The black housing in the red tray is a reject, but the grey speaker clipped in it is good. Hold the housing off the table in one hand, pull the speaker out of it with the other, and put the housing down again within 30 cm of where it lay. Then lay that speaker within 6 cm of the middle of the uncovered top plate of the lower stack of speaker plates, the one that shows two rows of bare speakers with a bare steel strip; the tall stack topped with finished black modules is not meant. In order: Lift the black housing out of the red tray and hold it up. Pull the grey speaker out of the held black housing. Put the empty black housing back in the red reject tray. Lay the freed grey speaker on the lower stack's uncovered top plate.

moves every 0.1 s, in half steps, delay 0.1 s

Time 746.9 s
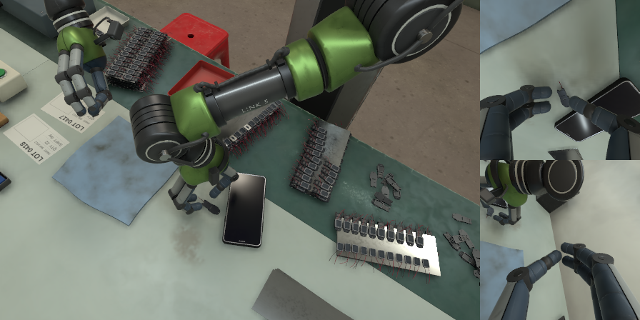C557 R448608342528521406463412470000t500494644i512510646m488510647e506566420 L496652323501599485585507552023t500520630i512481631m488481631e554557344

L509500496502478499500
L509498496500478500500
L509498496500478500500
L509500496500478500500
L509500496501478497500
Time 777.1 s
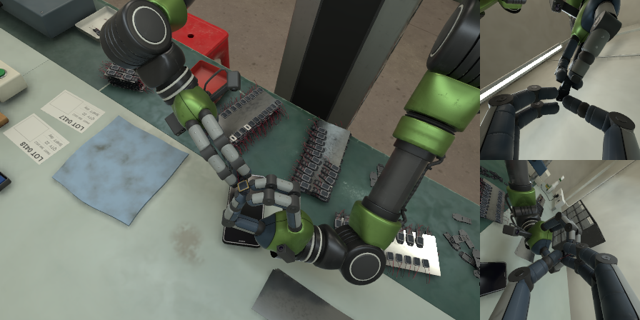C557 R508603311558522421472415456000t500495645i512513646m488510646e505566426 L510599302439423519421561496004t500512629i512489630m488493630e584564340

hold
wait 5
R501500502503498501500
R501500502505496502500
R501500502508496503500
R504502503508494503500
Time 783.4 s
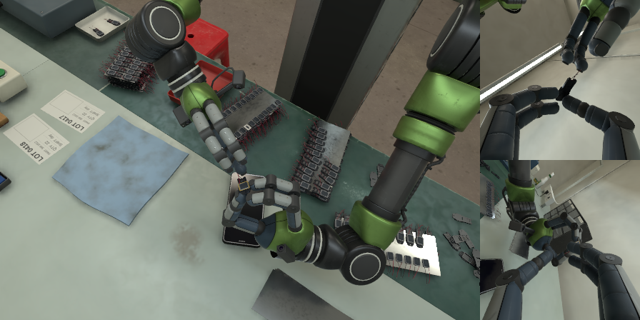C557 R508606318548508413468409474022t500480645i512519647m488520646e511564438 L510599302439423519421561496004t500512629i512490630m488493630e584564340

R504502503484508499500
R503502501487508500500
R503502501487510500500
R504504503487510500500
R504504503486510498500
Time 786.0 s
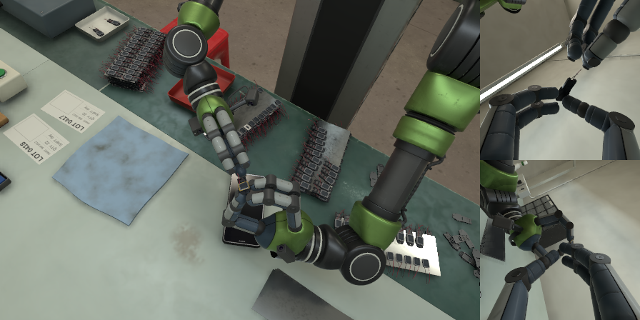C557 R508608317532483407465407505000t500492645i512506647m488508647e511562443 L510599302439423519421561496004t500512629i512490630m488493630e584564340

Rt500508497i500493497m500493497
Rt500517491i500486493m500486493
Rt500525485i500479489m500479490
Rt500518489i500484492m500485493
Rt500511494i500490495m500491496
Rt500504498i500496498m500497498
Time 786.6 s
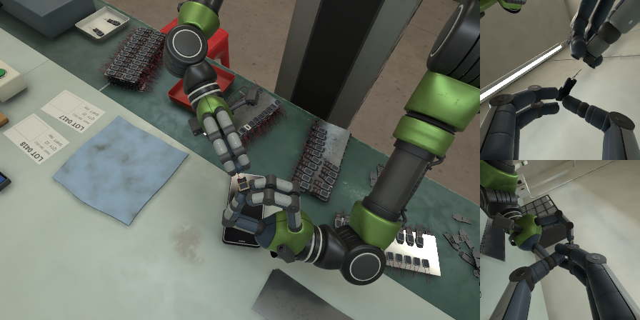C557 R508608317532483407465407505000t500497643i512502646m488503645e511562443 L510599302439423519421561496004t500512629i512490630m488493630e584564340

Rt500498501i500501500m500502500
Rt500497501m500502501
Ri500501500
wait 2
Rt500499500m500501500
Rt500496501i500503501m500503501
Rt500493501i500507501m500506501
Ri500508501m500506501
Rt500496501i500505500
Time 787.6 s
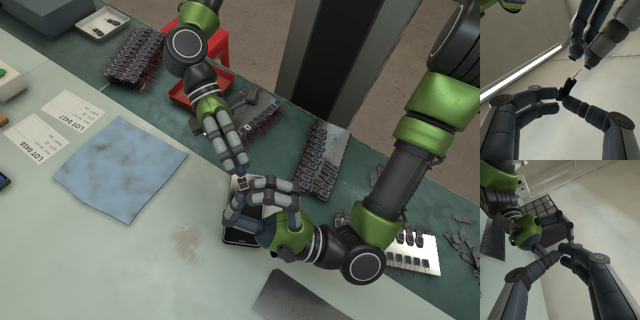C557 R508608317532483407465407505002t500489645i512509647m488509647e511562443 L510599302439423519421561496004t500512629i512490630m488493630e584564340

Ri500502500
hold
Rt500501500m500500499
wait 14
R501496497
R501494493503498501500
R501490488505498502500
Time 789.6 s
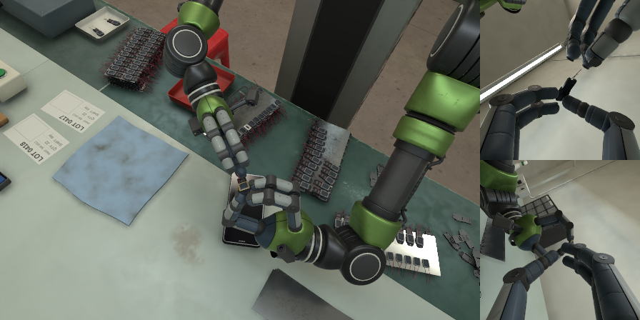C557 R508608317532483407465407504004t500489645i512511647m488510646e510563443 L510599302439423519421561496004t500512629i512490630m488493630e584564340

R500490487
R500490491504498503500
R500494496
hold
hold
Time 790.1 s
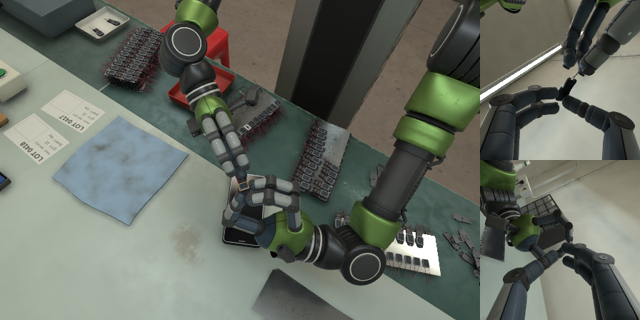C557 R508606315534486407466406502004t500489645i512511647m488510646e510563442 L510599302439423519421561496004t500512629i512490630m488493630e584564340

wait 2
R500498500503498501500
R502498499504498503500
R502496499504498505500
hold
R500496500503498505500
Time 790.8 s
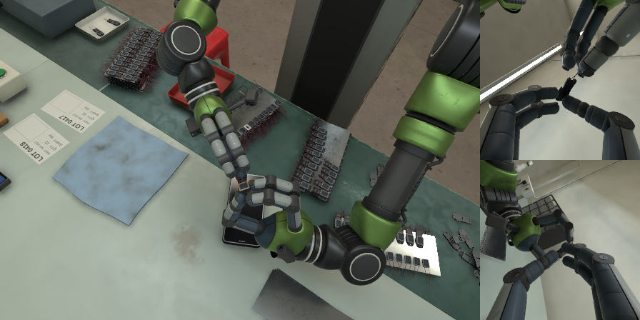C557 R508606315535489407468405499004t500489645i512511647m488510646e510563442 L510599302439423519421561496004t500512629i512490630m488493630e584564340

R500496500504496503500
R500496500504496505500
R502496499
R501496497504498505500
R501494497
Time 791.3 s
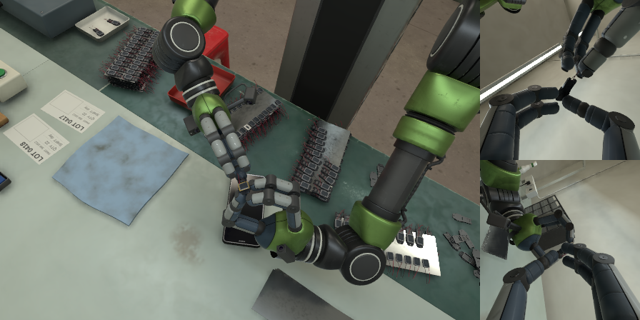C557 R508606314537492408470405496004t500489645i512511647m488510646e510563441 L510599302439423519421561496004t500512629i512490630m488493630e584564340

R502492495504498503500
R502494495505498502500
R501492493505498502500
R501492493505498502500
R501492493505498502500
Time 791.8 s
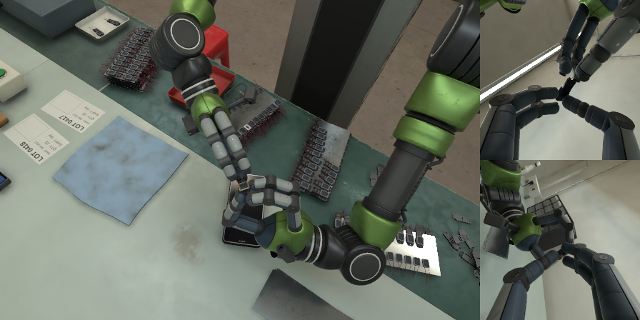C557 R508605313538495408472404493004t500489645i512511647m488510646e509563440 L510599302439423519421561496004t500512629i512490630m488493630e584564340

R501494493505498502500
R502494495504498503500
hold
hold
R500498500
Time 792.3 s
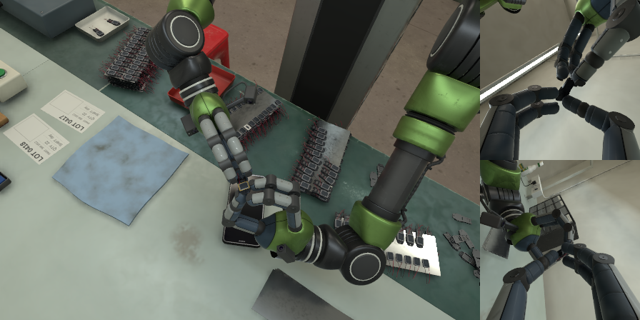C557 R508604311540498408473404490004t500489645i512511647m488510646e509564439 L510599302439423519421561496004t500512629i512490630m488493630e584564340

hold
hold
R501498502510496502500
R503498501518492505500
R502496499526490508500
R500498500526490508500
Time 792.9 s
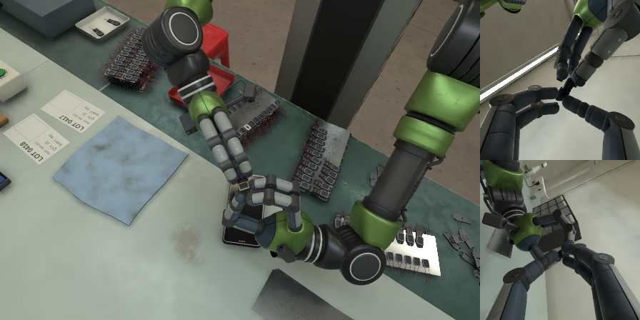C557 R509604311542505410475405483005t500489645i512511647m488511646e509564438 L510599302439423519421561496004t500512629i512490630m488493630e584564340

R500498500520492506500
Rm500499500
R501498502505498502500m500498500 L502498504498500501500
hold
Rt500501500m500497500
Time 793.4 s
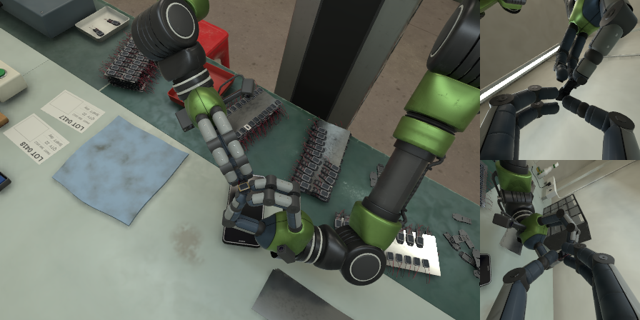C557 R508604311545515412478406473006t500488645i512511647m488512647e508564436 L510599302439423519421561495003t500512629i512490630m488493630e584564340

R503500501m500497500
Rm500497500
Rt500501500m500497500
Rm500496499 Lt500498499m500501500
R502498499506496504500t500502500 Li500503499
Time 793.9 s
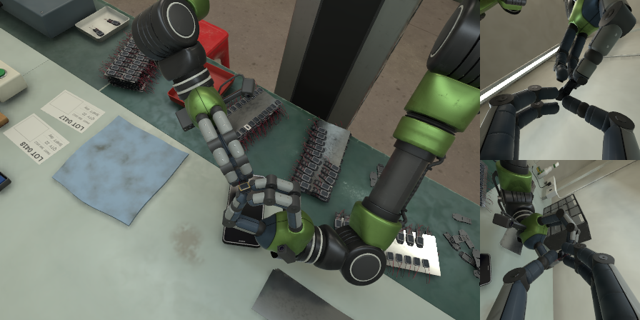C557 R509604311545515412478406474006t500488646i512511647m488511647e508564436 L510599302439423520421561495003t500511629i512490630m488493630e584564340

R502498499513494505500 Lt500497499
R502496499520492506500
R500496500520492506500t500502499m500496499
R500496500516494506500
hold
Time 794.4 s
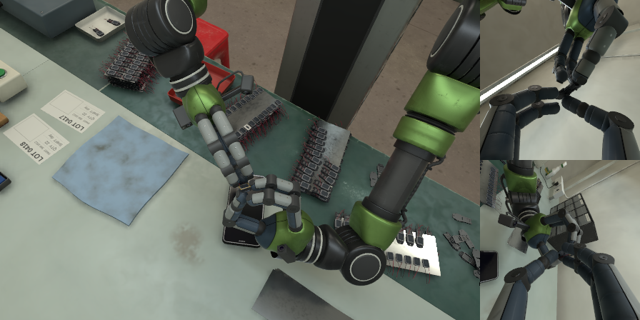C557 R509604311548525416483409463004t500489646i512511647m488510647e507565433 L510599302439423520421561495003t500511629i512490630m488493630e584564340

Rt500501499
Lt500499499i500502499
hold
Rm500499499 Li500502500
Lt500498499
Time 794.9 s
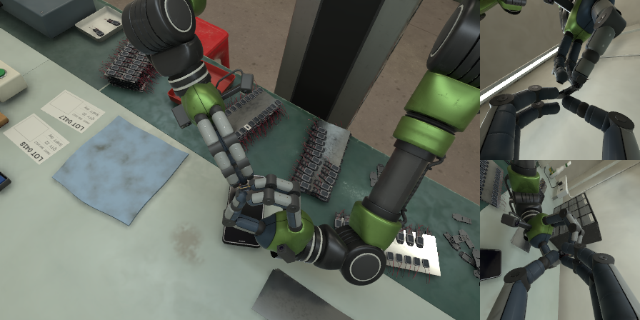C557 R509604311548527417484409461002t500490645i512511647m488508647e506565432 L510599302439423520421561495003t500511629i512490630m488493630e584564340

Rt500499500m500500499
Rt500495500i500504500m500505499
R499498507t500491500i500506500m500509499
R495496513t500490500m500510500
R490492520t500494500m500506501
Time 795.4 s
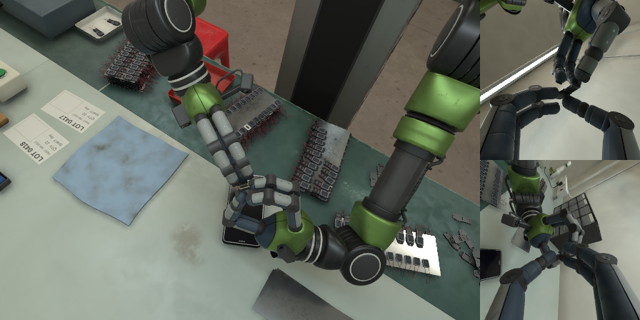C557 R508604312548527417484409461016t500482645i512515647m488515645e507565433 L510599302439423520421561495003t500511630i512490631m488493630e584564340

R486490527t500499500i500502500
R482488533t500502501m500500501
R481488535 L501498502
R482480533 L500492500502500499500
R486474527 L498484501505500497500
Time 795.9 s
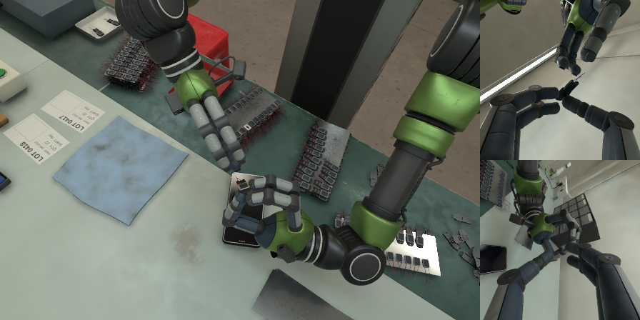C557 R505601317548527417484409461018t500482646i512517647m488517646e509564436 L510599302439423519421561495003t500511630i512490631m488493630e584564340

R491472518 L497482499510500498500
R496478511501502497500 L496484497516500497500
R499484503501506497500 L494492496522500496500
R498488496502508495500 L493496494528498493500
R497492493502512495500 L490502494532498493500
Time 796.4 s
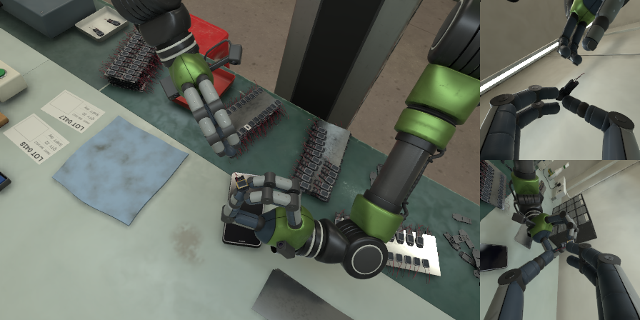C557 R504598319547527416482410461018t500482646i512517647m488517646e511564438 L509596301437423511423563502003t500511630i512490631m488493630e587565346

R495494494501514493500 L490504494536498492500
R495498494501516493500 L489508492540498492500
R494502492501518493500 L489512492544498490500
R495504489503520492500 L487514491546498489500
R494506487502520490500 L487516491548500488500
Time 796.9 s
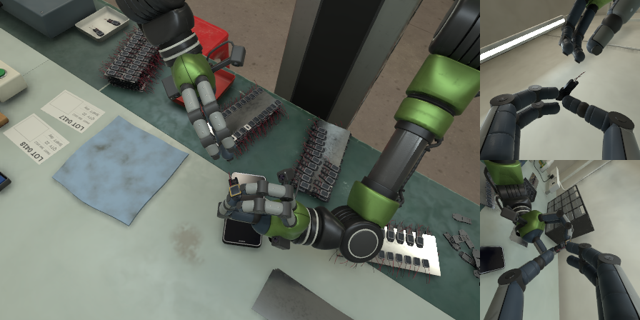C557 R502597317539526412474411462018t500482646i512517647m488517646e511563439 L506598298433427489426565519003t500511630i512490631m488493630e590566352

R494508487504522489500 L486516489549498490500
R492510488504522489500 L486518489550498489500
R492512488504524489500 L486522489550498489500
R492514488502524490500 L484522490549498488500
R494516487502524490500 L486524489548498488500
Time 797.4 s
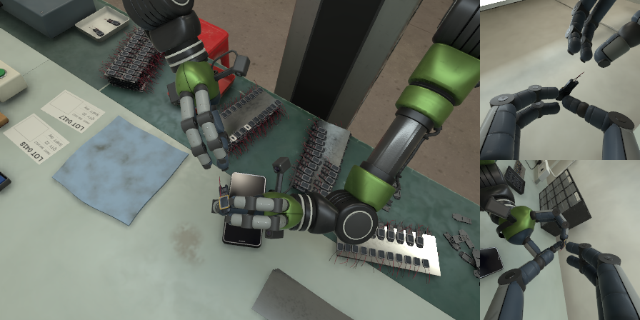C557 R500599314527526407462415465018t500482646i512517647m488517646e510563440 L503602295428439466431560540003t500511630i512490631m488493630e594566357

R494518487502524490500 L486522489548498488500
R494518487502522490500 L487524491544500490500
R495520489502520490500 L487524491542500491500
R493520490502518490500 L489526490538500491500
R493520490503518492500 L489526492534498493500
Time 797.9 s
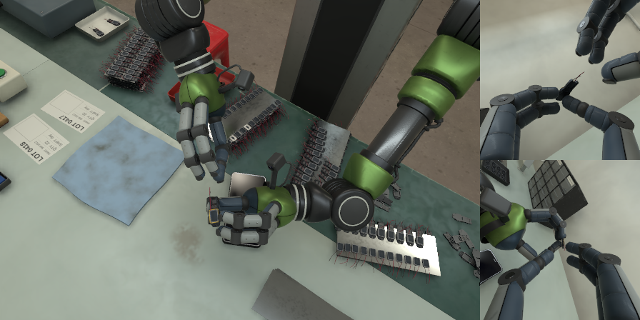C557 R498603311514526405451418470018t500482646i512517647m488517646e509563441 L500608292425457450434550556003t500511630i512490631m488493630e596566360

R496520491503516492500 L492524493530498493500
R497520495502512495500 L493524494526498494500
R498524496500510496500 L496526497520500495500
R499526498501506497500 L497526499
R500520500 L497520499
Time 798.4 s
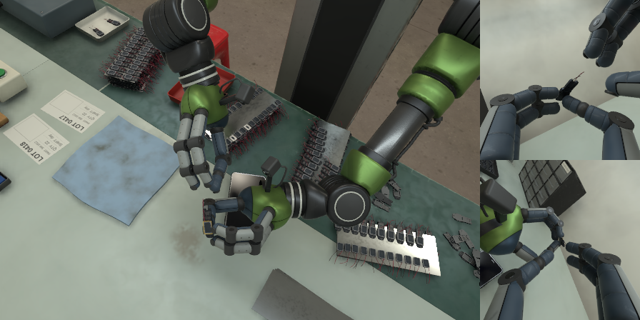C557 R497608310507527404445420474018t500482646i512517647m488517646e508563440 L499613291424469443435542563003t500511630i512490631m488493630e596566360

L500512500504500498500
L500504500502500499500
hold
hold
R499496498504500498500
R498494496510500498500
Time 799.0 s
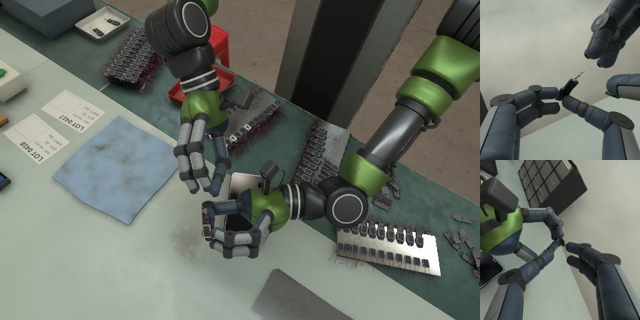C557 R497609310507527404445421473018t500482646i512517647m488517646e508563440 L499615291424470442435542564003t500511630i512490631m488493630e595566359

R498492492514500496500
R498490490517498494500
R499490489519498493500
R498490490520498495500
R498490490520498495500
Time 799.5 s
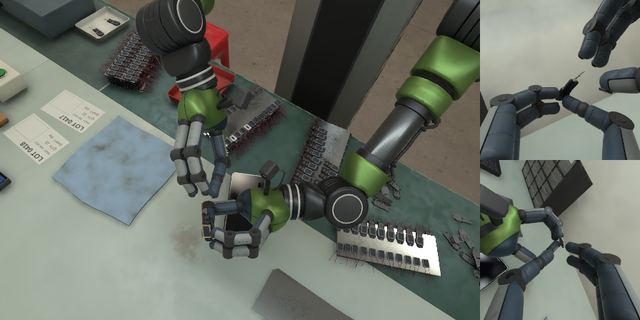C557 R497608308509538408442426464018t500482646i512517647m488517646e507564435 L499615291424470442435542564003t500511630i512490631m488493630e595566359

R498488490520498495500
R498490490521498492500
R498490490521498492500
R499496485517500494500
R501502479514500496500
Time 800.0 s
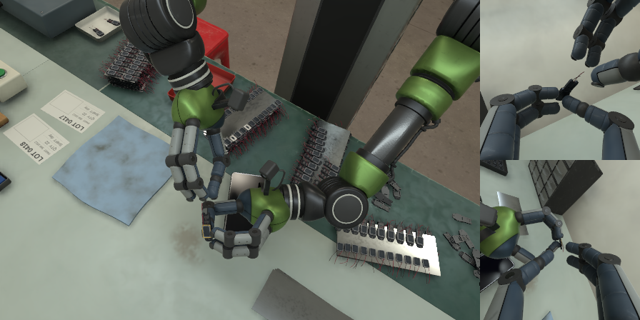C557 R496607306512549414440434454018t500482646i512517647m488517646e505566428 L499615291424470442435542564003t500511630i512490631m488493630e595566359

R502508477
R504510476
R505512478
R505512478
hold
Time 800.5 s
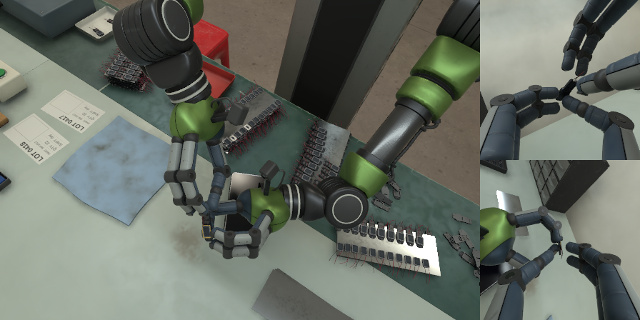C557 R497609301512552415439437452018t500482646i512517647m488517646e503566423 L499615291424470442435542564003t500511630i512490631m488493630e596566359

hold
hold
hold
R503502501499500503500
R504502498498502505500
R504504500499502507500
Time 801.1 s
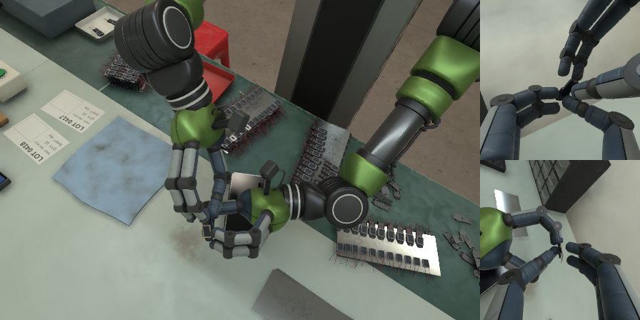C557 R497610300512552415440436452018t500482646i512517647m488517646e503566422 L499615291424470442435542564003t500511630i512490631m488493630e596566359

R504502500499502507500
hold
hold
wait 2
Rt500506500i500495500m500495500
hold
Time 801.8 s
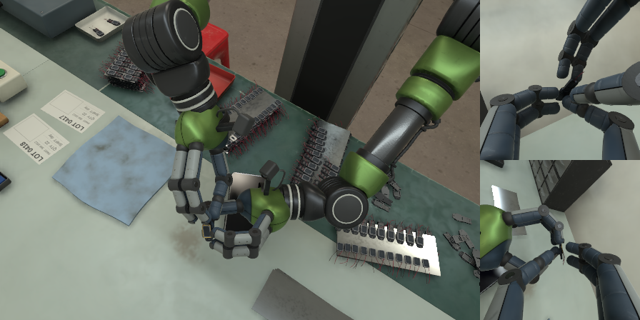C557 R498610299509552415441434453018t500482646i512517647m488517646e503566422 L499615291424470442435542564003t500511630i512490631m488493630e596566359

Rt500506500i500495500m500495500
Rt500506500i500495500m500495500
Rt500506500i500495500m500495500
Rt500506500i500495500m500495500
Ri500495500m500495500
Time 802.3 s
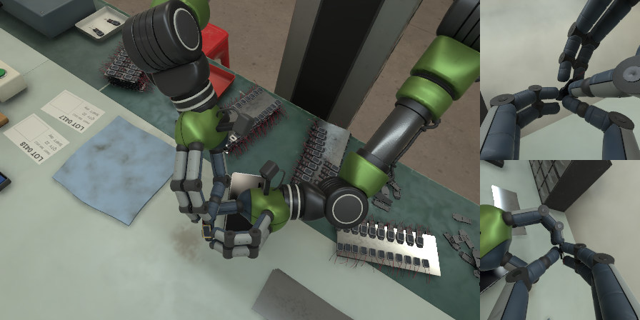C557 R498610299509552415441434453000t500492646i512509647m488509647e503566422 L499615291424470442435542564003t500511630i512490631m488493630e596566359

Rt500502499i500499500m500499500
Rt500505497i500497498m500497498
Rt500509495i500494497m500495497
Ri500493497m500494497
Rt500508496i500493497
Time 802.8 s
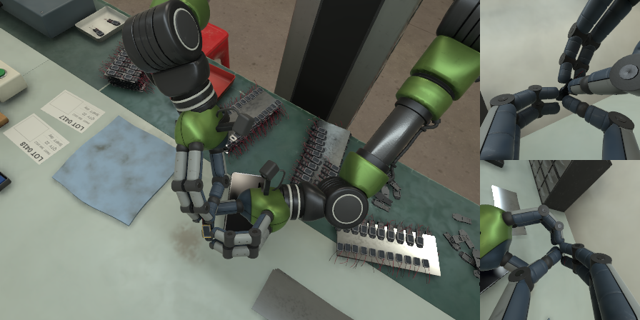C557 R498610299509552415441434453000t500495645i512508647m488507646e503566422 L499615291424470442435542564003t500511630i512490631m488493630e596566359

hold
hold
Lt500499499i500501499
Lt500500499i500500501
Lt500502500i500498500m500498500
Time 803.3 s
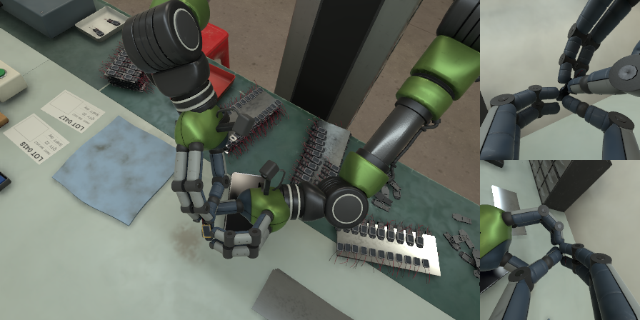C557 R498610299509552415441434453000t500495645i512508646m488507646e503566422 L499615291424470442435542564003t500512630i512490630m488493630e596566359

Lt500503500i500497500m500497500
Lt500504500i500495500m500495500
Lt500507500i500492500m500490500
Lt500506500i500492500m500490501
Li500495500m500492501
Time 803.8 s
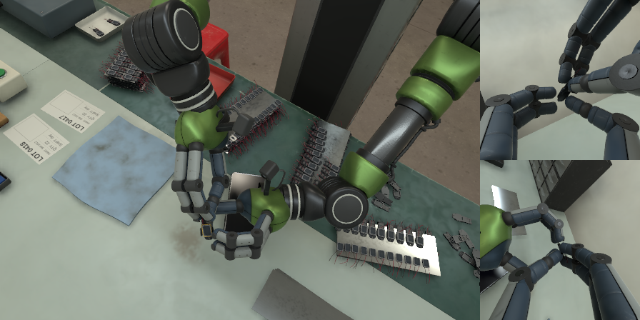C557 R498610299509552415441434453000t500495644i512508646m488507646e503566422 L499615291424470442435542564016t500518630i512484631m488486630e596566359

Lt500502500
hold
hold
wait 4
Rt500506498i500492497
hold
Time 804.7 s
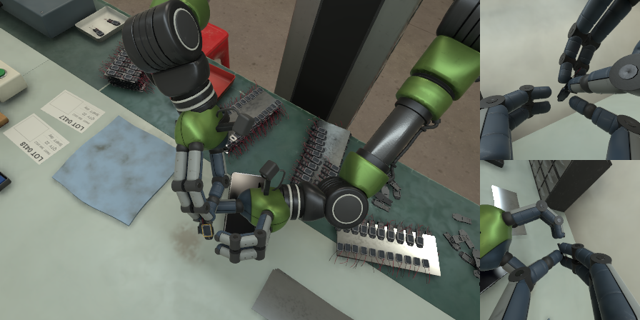C557 R498610299509552415441434453000t500495645i512507646m488507646e503566422 L499615291424470442435542564024t500521630i512480631m488480630e596566359

hold
R496492495
R489486492
R485480487
R482478486
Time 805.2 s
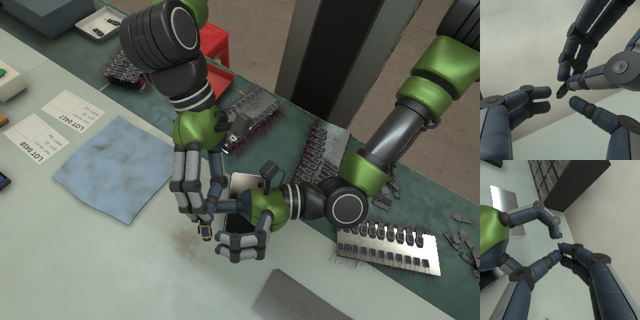C557 R496609298509552415441434453000t500495645i512507646m488507646e502566421 L499615291424470442435542564024t500521630i512480631m488480630e596566359

R482478486
R483480488
R488484493
hold
hold
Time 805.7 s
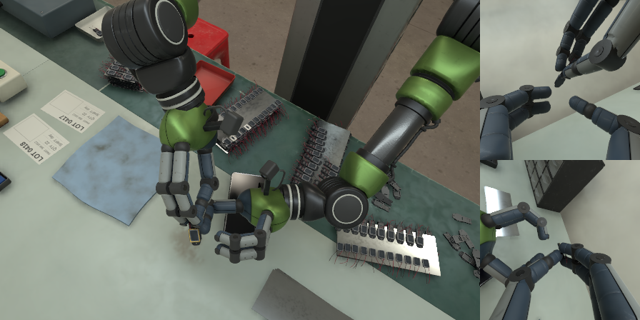C557 R493605296509552415441434453000t500495645i512507646m488507646e502566418 L499615291424470442435542564024t500521630i512480631m488480630e596566359

hold
hold
R501500502 L516498492498500501500
L529496482498502501500
R500504500498496501500 L538494478496502500500
R498506501498494501500 L538492478493504499500
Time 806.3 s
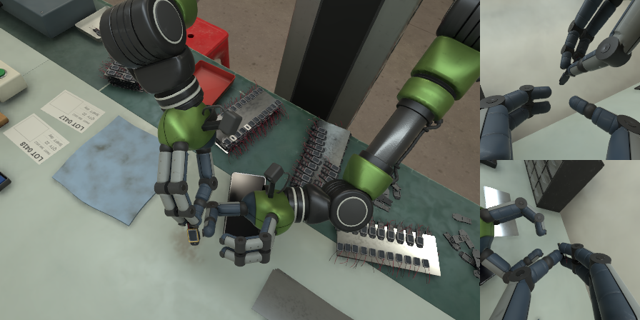C557 R493606296510552415442434453000t500495645i512507646m488507646e502566418 L502614289423470443436542564024t500521630i512480631m488480630e595566359

R497508499496490502500 L533488482488506499500
R496510502496490502500 L529486486486508498500
R496512500496486502500 L523482489484508499500
R494512501496486502500 L521480492481510498500
R492514502495482503500 L516480497479510499500
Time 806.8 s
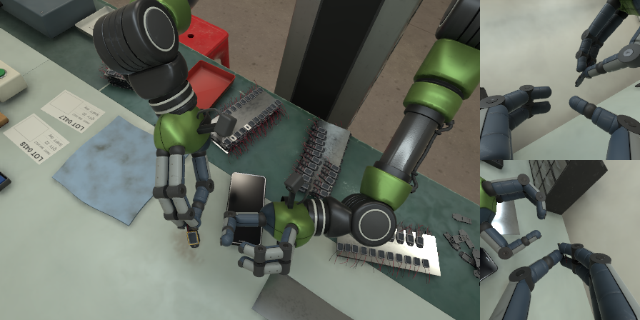C557 R492608296516550415446432450000t500495645i512507646m488507646e501566416 L507612286420466450440549563024t500521630i512480631m488480630e595566360

R493516503495482503500 L514480502477512498500
R493516503493480503500 L510478506476514496500
R491518504493478503500 L507478510473516495500
R492518506493476503500 L504478514471516494500
R491520509492476502500 L503480516469516495500
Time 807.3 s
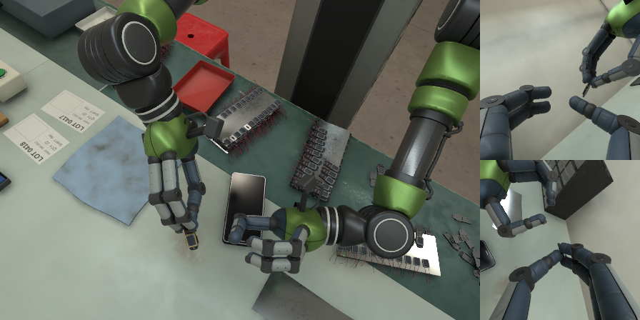C557 R491611296527546416455429446000t500495645i512507646m488507646e500566414 L509608287415461464447561559024t500521630i512480631m488480630e594566359

R490520511490474502500 L500480520469518495500
R490520511489474501500 L499482521469518495500
R490520516487474500500 L498484523466520494500
R491520518487472500500 L497488526465520492500
R490520520485472501500 L498488528465520492500
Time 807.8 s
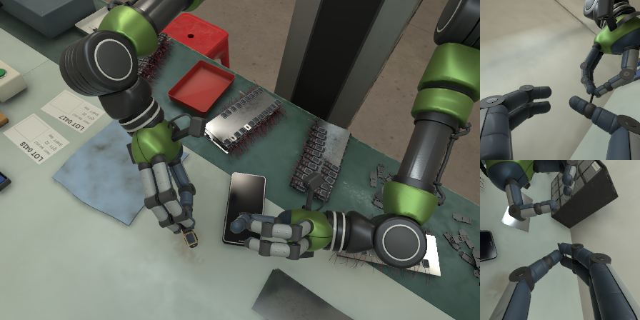C557 R489615298541540418465424445000t500495645i512507646m488507646e498566411 L509605291410459484457575550024t500521630i512480631m488480630e594566358

R490518520484472499500 L496492529465520492500
R490520525484474499500 L496494529465520492500
R488518526481474498500 L496498529464520490500
R490518529481474498500 L496500529464520490500
R490518531479474499500 L496502529464520489500
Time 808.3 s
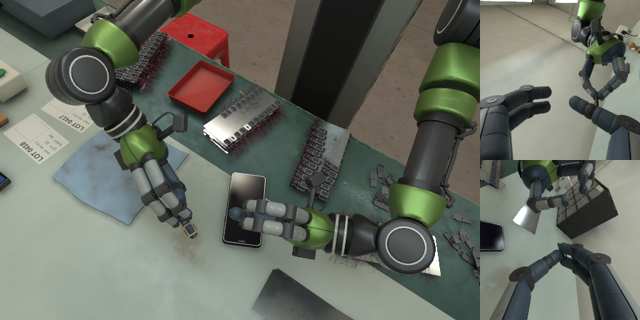C557 R487619303557530423474418449000t500496645i512507646m488505645e495565407 L508604297407464506468588536024t500521630i512480631m488480630e593566358

R489518534479474499500i500492496m500496499 L496504529465520488500
R489516534479476497500 L496506529465520488500
R488516535477476498500 L498510528467520487500
R490516536477478498500 L497510526468518489500
R489516536477478498500 L498512523468518489500
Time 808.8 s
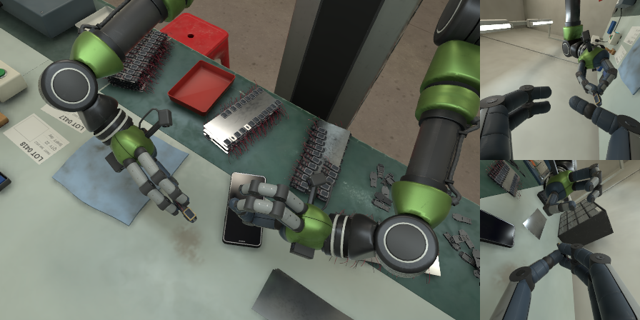C557 R485622309569518430480412457000t500496645i512506646m488505646e491565405 L507606303406475525480596518024t500521630i512480631m488480630e594566358

R489514536477480498500 L497512521470518488500
R491514537477482498500 L499514521472516487500
R491514537477484498500 L500514518472516487500
R491512537477484498500 L500514518473514486500
R490512536477486498500 L499514516476514487500
